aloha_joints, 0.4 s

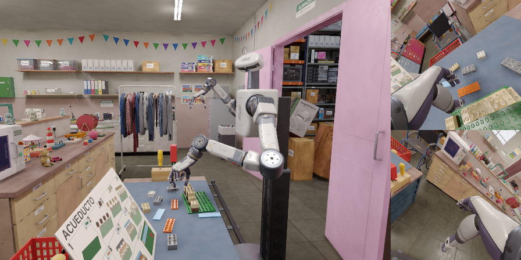R joints -44 73 89 122 92 -98 15, 338 -477 452, 0 0 -100, 100 0 0, 96, tips 15 -12 123, 21 106 124, 4 106 125, -13 107 122, -28 104 102. L joints 6 48 -18 120 23 -76 44, 486 310 115, 0 0 -100, -99 -17 0, 40, tips 15 -19 125, 24 -75 126, 6 -75 125, -10 -40 65, -21 -39 59. Torso joints 800. Base. Camera 491 1399 522, -7 -99 -13, -100 7 0
[0.102, 0.835, -0.310, 2.098, 0.409, -1.325, 0.770, 0.42, 0.015, -0.019, 0.125, 0.024, -0.075, 0.126, 0.006, -0.075, 0.125, -0.010, -0.040, 0.065, -0.021, -0.039, 0.059, -0.769, 1.275, 1.561, 2.131, 1.606, -1.713, 0.267, 1.00, 0.015, -0.012, 0.123, 0.021, 0.106, 0.124, 0.004, 0.106, 0.125, -0.013, 0.107, 0.122, -0.028, 0.104, 0.102, 0.800, 0.000, 0.000, 0.000]

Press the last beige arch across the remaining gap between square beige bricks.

[0.370, 0.714, -0.382, 1.745, 0.424, -1.273, 0.641, 0.43, 0.015, -0.019, 0.124, 0.024, -0.075, 0.126, 0.006, -0.075, 0.125, -0.010, -0.040, 0.065, -0.021, -0.039, 0.060, -0.769, 1.273, 1.560, 2.131, 1.606, -1.712, 0.266, 1.00, 0.015, -0.012, 0.123, 0.021, 0.106, 0.124, 0.004, 0.106, 0.125, -0.013, 0.107, 0.122, -0.028, 0.104, 0.102, 0.800, 0.000, 0.000, 0.000]
